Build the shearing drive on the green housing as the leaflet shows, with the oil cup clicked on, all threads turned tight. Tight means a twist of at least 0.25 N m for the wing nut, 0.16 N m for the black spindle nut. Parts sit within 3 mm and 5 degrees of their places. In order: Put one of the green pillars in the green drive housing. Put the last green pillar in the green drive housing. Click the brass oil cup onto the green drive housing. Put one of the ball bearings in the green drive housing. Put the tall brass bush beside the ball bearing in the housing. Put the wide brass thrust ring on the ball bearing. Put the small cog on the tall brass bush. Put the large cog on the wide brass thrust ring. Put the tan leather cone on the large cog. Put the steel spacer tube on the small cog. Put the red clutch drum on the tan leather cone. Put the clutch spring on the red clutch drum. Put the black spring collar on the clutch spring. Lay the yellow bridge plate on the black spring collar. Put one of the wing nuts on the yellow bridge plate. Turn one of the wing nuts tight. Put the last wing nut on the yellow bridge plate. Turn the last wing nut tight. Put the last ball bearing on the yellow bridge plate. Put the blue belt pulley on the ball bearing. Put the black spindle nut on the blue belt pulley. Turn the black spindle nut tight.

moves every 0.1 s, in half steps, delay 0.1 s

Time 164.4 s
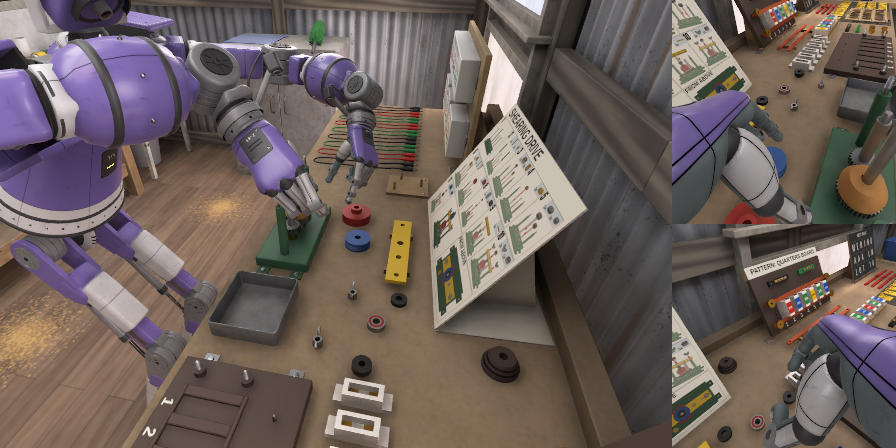C535 R496571366555582515527500404025t516519606i516574608m506544574r490540566e406529333 L504603433455586478451497587053t515500625i515407626m506456574r490460566e465559518

L531530542503464492500e483492546
L531530542503464492500e483492543
L530530541503464494500
L531530542503464494500
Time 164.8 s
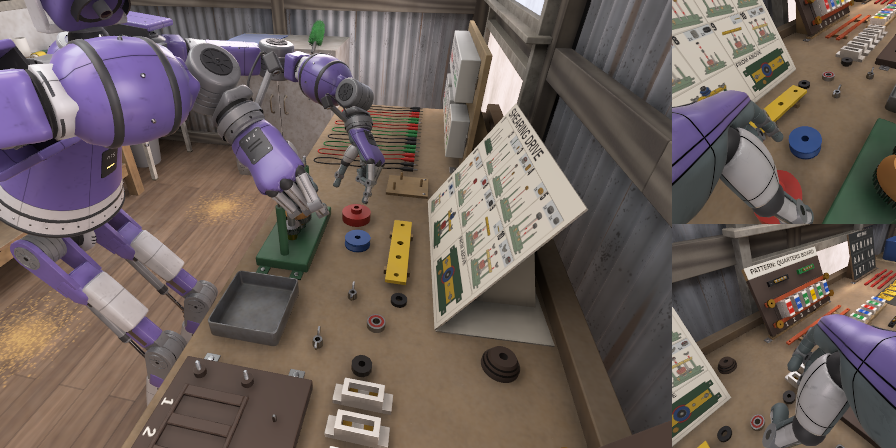C535 R496571366555582515527500404025t516519606i516574608m506544574r490540566e406529333 L511610442466589469431498572053t515500625i515407626m506456574r490460566e462558527

L530528541503464494500
L526524533503470494500
L516516523502480496500
L509510513500488497500
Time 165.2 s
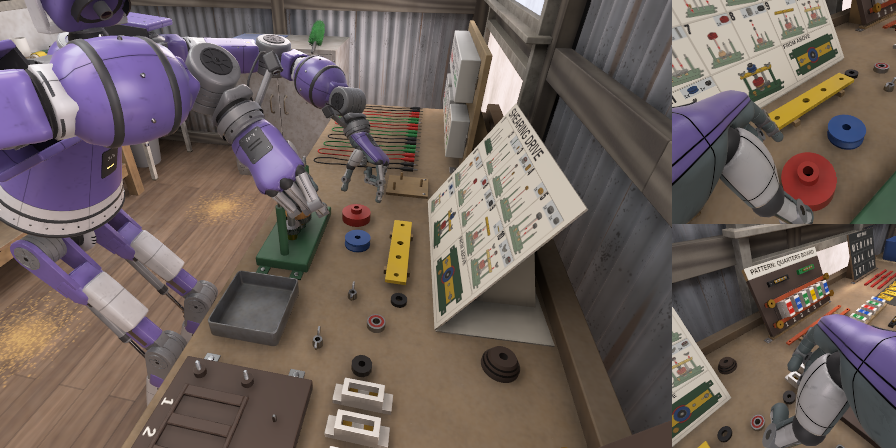C535 R496570366555582515527500404025t516519606i516574608m506544574r490540566e406529333 L518615449477590464416500554053t515500625i515407626m506456574r490460566e459557533

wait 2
L500500500
hold
L499504496
L492512488
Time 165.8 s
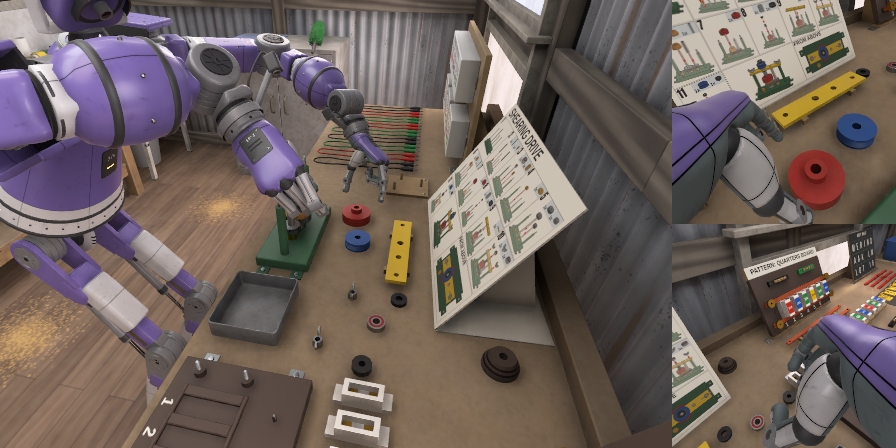C535 R496571366555582515527500404025t516519606i516574608m506544574r490540566e406529333 L518616450479591463414501551053t515500625i515407626m506456574r490460566e458557534

L485522478
L480530470
L481534471e509504483
L488530481
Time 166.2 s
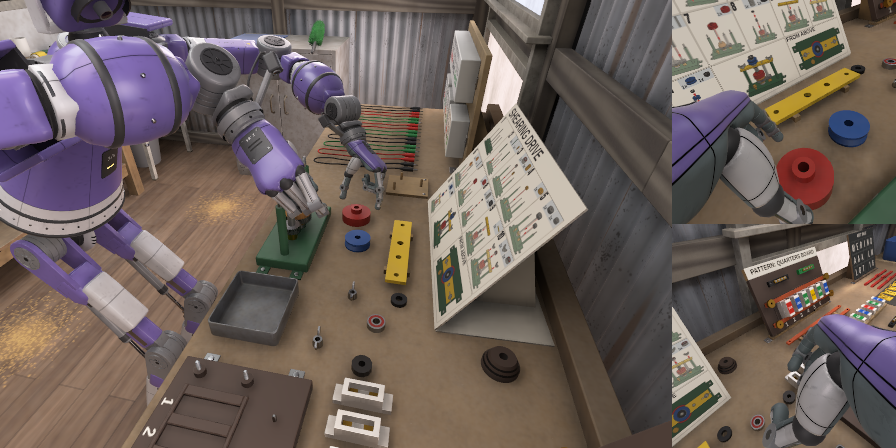C535 R496571366555582515527500404025t516519606i516574608m506544574r490540566e406529333 L516620446479591463414501551053t515500625i515407626m506456574r490460566e459558532

L495522491t500495500i500503500
L499520499t500489500i500509500
L500516500i500510500
Lt500496500i500508500
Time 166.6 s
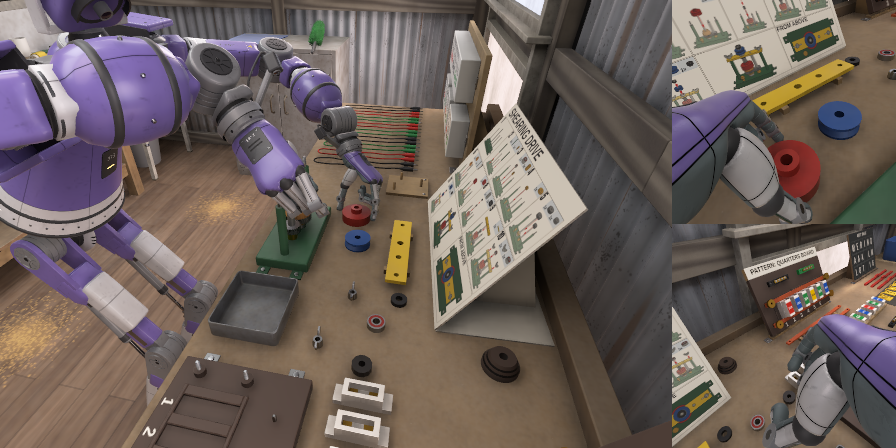C535 R496571366555582515527500404025t516519606i516574608m506544574r490540566e406530333 L514625444479591463414501551047t515495625i515410626m506456574r490460566e460559531

Lt500497500i500501500
Lt500488500i500509500m500500498r500500498
Lt500479498i501518499m500500497r500500497
Lt501477497i502521498m500500497
Lt501476497i502523498m500500497r500500497
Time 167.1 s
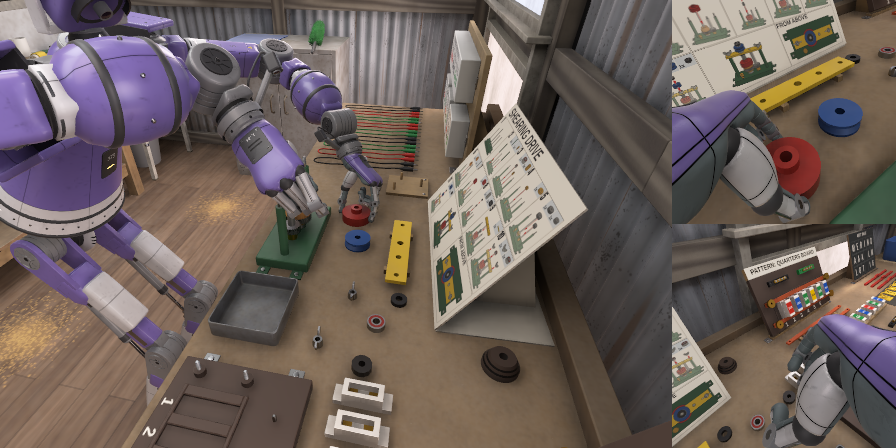C535 R496571366555582515527500404025t516519606i516574608m506544574r490540566e406530333 L514626444479591463414501551042t515491625i515414626m506456572r490460564e460560530

Li502524497m500500497r500500497
Lm500500497
Lm500500497r500500497
hold
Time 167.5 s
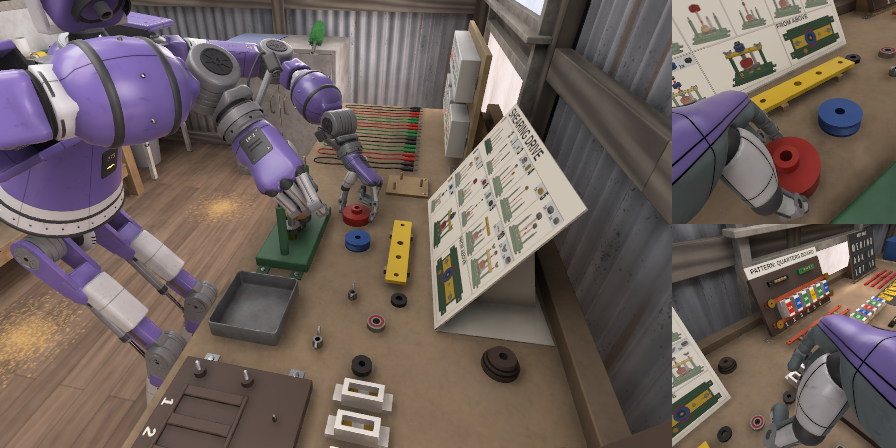C535 R496571366555582515527500404025t516519606i516574608m506544574r490540566e406530333 L514626444479591463414501551041t515490624i516414626m506456568r490460560e460560530

L500496500i501523497m500500497r500499497
L500486500
L499466499500496500500m500500497r500499498
L497440497500488500500
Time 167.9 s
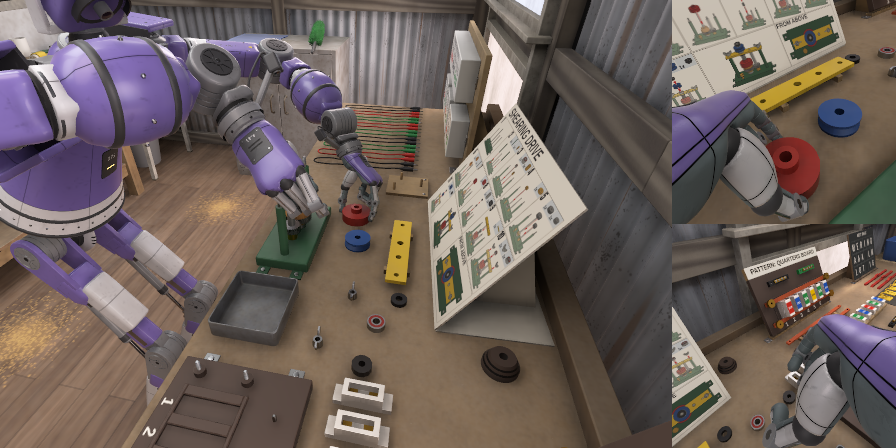C535 R496571366555582515527500404025t516519606i516574608m506544574r490540566e406530333 L514625444479591463414500551041t514490625i515414626m506456565r490459557e460559530

L493422498500478500500
L489414497500470500500m500499499r500498499
L485412495500464500500e494454511
L486410494500460500500e496458507
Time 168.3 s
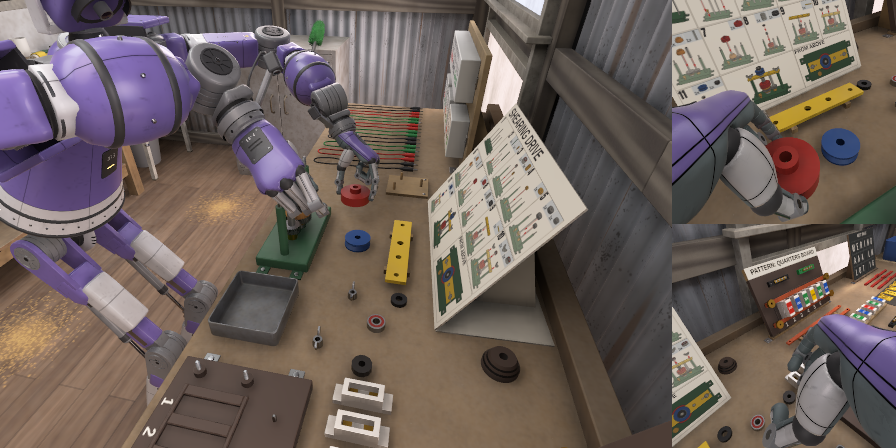C535 R496571366555582515527500404025t516519606i516574608m506544574r490540566e406530333 L512610443485591461407500536041t514490625i515414626m506455563r490457556e459552534

L486410494500458500500e497460503
L485416495500460500500e500460494
L485414492500462500500
L482418492499460501500
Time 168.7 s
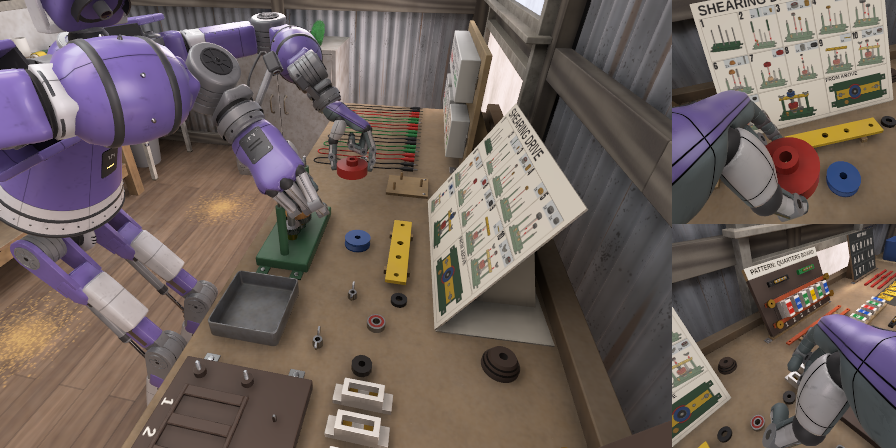C535 R496570366555582515527500404025t516519606i516574608m506544574r490540566e406529333 L510592442498591458400501507041t514490624i515414626m506455563r490457556e458543535

L473428489500460503500
L468438486501462501500
L457450480500462500500e511454457
L447460476500460500500
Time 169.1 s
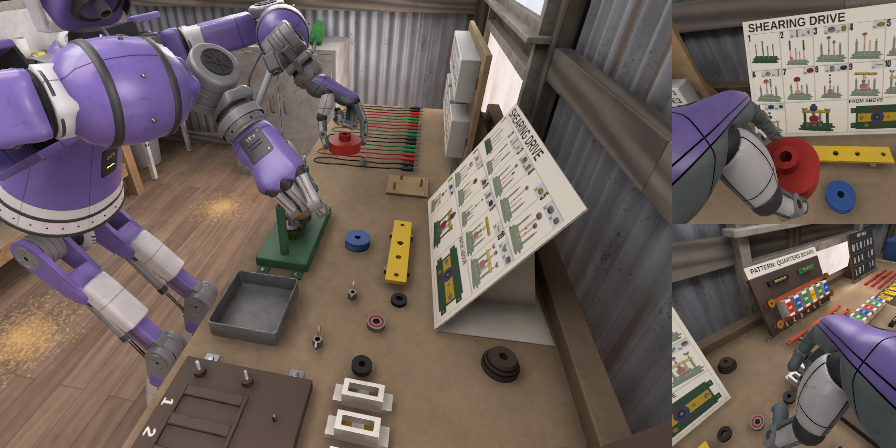C535 R496571366555582515527500404025t516519606i516574608m506544574r490540566e406529333 L505577440509591459402500479041t514490624i515414626m506455563r490457556e460535530

L437476471501460501500
L426488465501460501500
L423496465501462501500
L422498466501462501500e512474407
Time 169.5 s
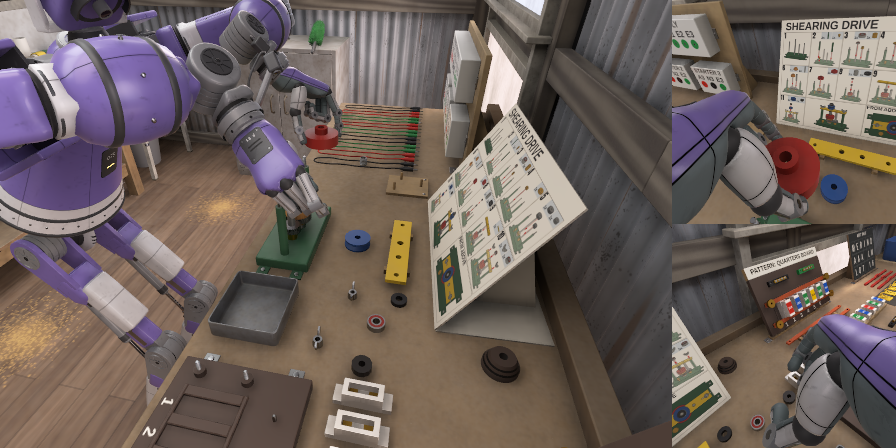C535 R496571366555582515527500404025t516519606i516574608m506544574r490540566e406529333 L492573434521591463412501452041t514490624i515414626m506455563r490457556e463528516

L433506472501468501500e508484418
L457518480501480501500t503476497e503490442
L478520488500490503500e500490467
hold
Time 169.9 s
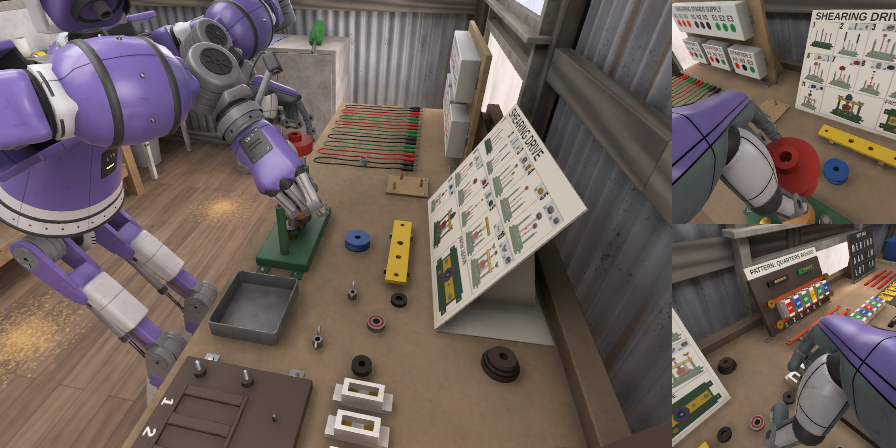C535 R496570366555582515527500404025t516519606i516574608m506544574r490540566e406529333 L480575429527591468423501436041t514490625i515414626m506455563r490457556e465524500

L499502501
hold
L499498501500500500500
hold
hold
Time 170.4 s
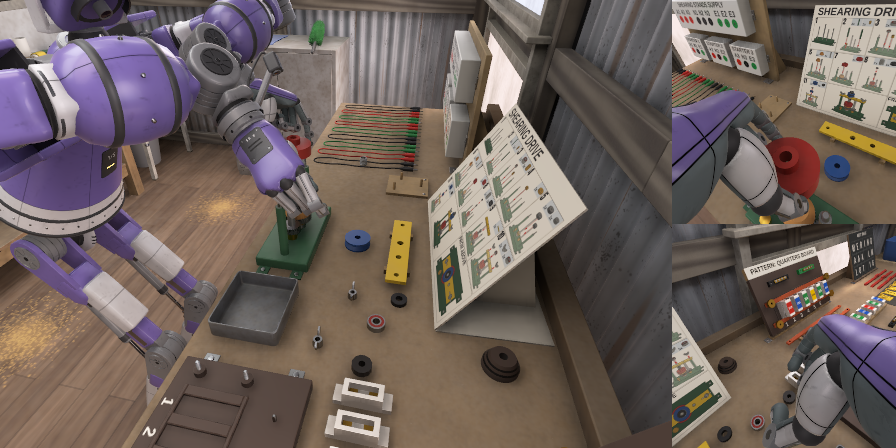C535 R496571366555582515527500404025t516519606i516574608m506544574r490540566e406529333 L480576429527591468424500435041t515490625i515414626m506455563r490457556e465523499

L499504499
L499510499
L497514500
L499516501
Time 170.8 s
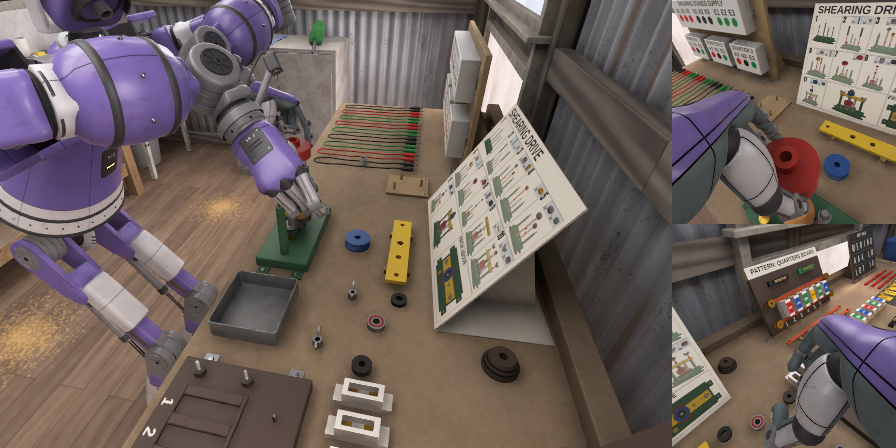C535 R496571366555582515527500404025t516519606i516574608m506544574r490540566e406529333 L480578429527591468424500435041t515490625i515414626m506455563r490457556e465524498

L500522500
L500526500
L500526500
L499522501
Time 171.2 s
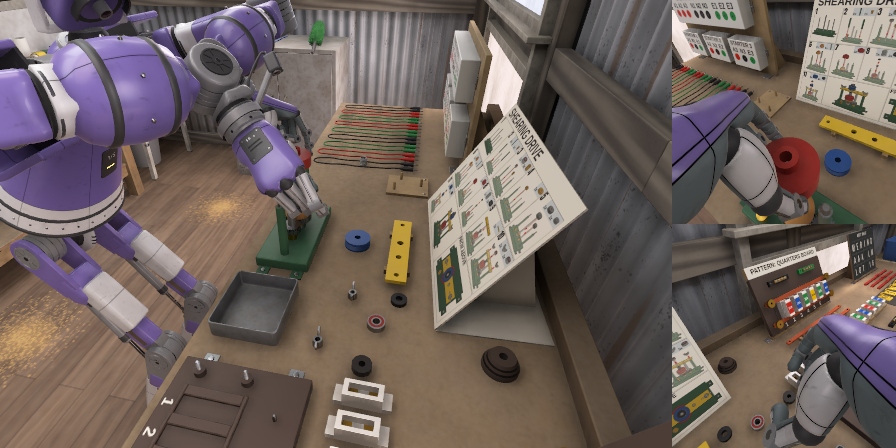C535 R496571366555582515527500404025t516519606i516574608m506544574r490540566e406529333 L480583429527591468424500435041t515490625i515414626m506455563r490457556e466527498

L499514501
hold
hold
hold
L500512500
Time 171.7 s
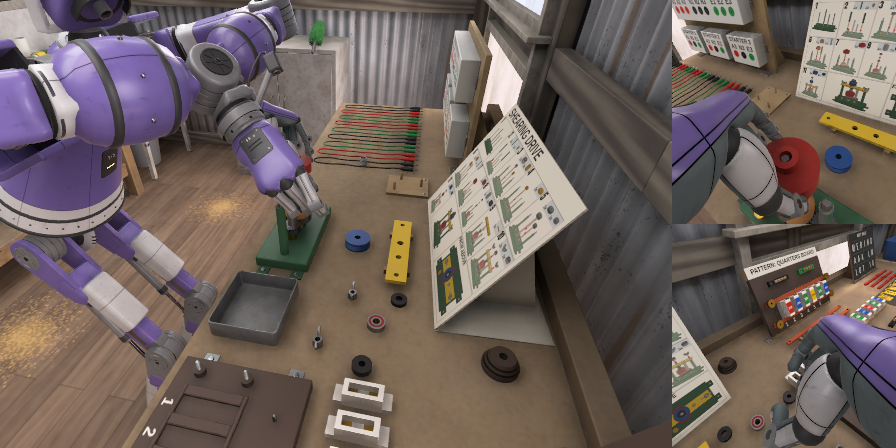C535 R496571366555582515527500404025t516519606i516574608m506544574r490540566e406529333 L480585429527591468424500435041t515490625i515414626m506455563r490457556e467529497

L500530500e503512494
L500556500e506526489
L500572500e509538486
L500580500e509544489
